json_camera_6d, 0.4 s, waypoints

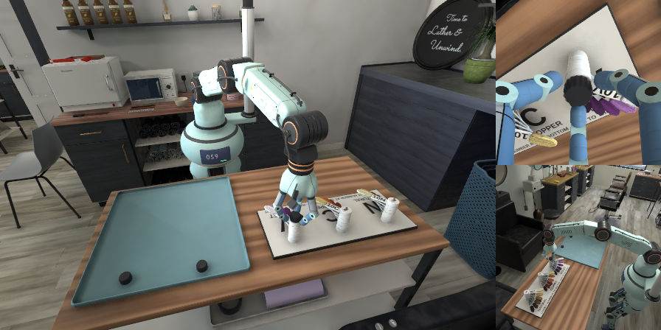R 130 136 635, 3 85 53, -65 -39 66, 37, tips 0 -27 147, 23 13 147, -23 13 147. Base. Camera 567, -3 -85 -53
{"arm": {"position": [0.130, 0.136, 0.635], "rotation": [-0.763, 0.365, -0.534, -0.646, -0.387, 0.658], "gripper": 0.037, "thumb": [0.000, -0.027, 0.147], "index": [0.023, 0.013, 0.147], "middle": [-0.023, 0.013, 0.147]}, "base": [0.000, 0.000, 0.000]}

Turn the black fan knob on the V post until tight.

{"arm": {"position": [0.130, 0.136, 0.635], "rotation": [-0.162, 0.529, -0.833, -0.986, -0.058, 0.156], "gripper": 0.037, "thumb": [0.000, -0.026, 0.147], "index": [0.023, 0.014, 0.147], "middle": [-0.023, 0.013, 0.147]}, "base": [0.000, 0.000, 0.000]}
